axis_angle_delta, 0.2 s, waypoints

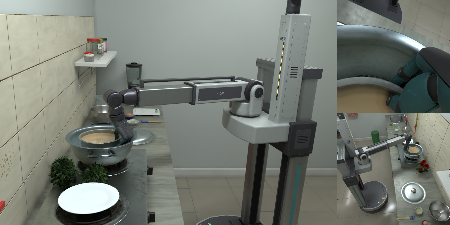R 737 103 202, 35 -34 -87, -83 33 -46, 0, tips 15 43 120, 21 56 121, 4 57 122, -13 53 120, -28 52 107. Base. Camera 920 1499 756, -27 -92 -28, -96 28 3

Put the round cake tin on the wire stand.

position: 0.1 -0.1 -0.2; rotation: 0.51 0.86 0.00 1.9; thumb: 0.4 1.9 -1.1; index: -0.1 -1.2 -0.5; middle: 0.0 -0.6 -0.3; ring: 0.1 -0.1 -0.2; little: 0.0 0.3 0.0
base: 0.0 0.0 0.0
